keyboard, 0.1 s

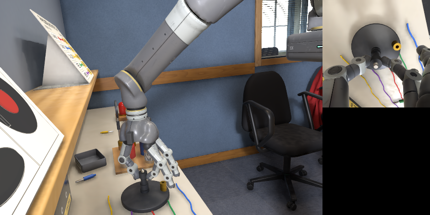R -83 347 625, 0 100 0, 95 0 -30, 18, tips 0 -23 175, 30 94 176, 0 19 176, -30 94 176. Base. Camera 430, -2 23 97, 100 8 0

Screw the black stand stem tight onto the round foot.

> e10 x15
